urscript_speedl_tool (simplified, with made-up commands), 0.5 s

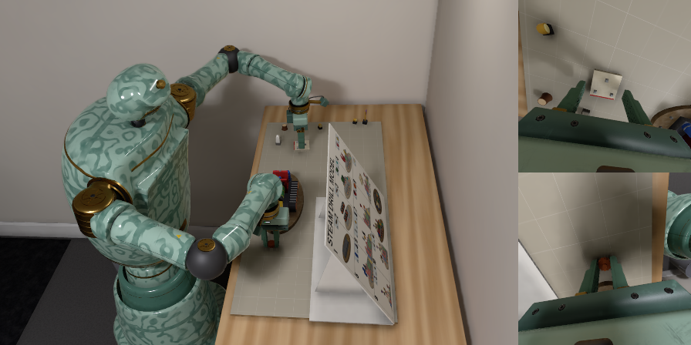R -77 1130 1034, 0 100 -1, -99 0 13, 21. L 38 1106 1485, 0 100 0, -3 0 -100, 67. Base. Camera 1152, -6 64 76, 100 10 0

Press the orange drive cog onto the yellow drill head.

right: speedl(in_tool([-0.063, -0.005, -0.111, 0.00, 0.00, 0.00]), a=5)
right: rq_move(254)
left: speedl(in_tool([0.001, 0.000, 0.001, 0.00, 0.00, 0.00]), a=5)
left: rq_move(99)
set_base([0.000, 0.000, 0.000])
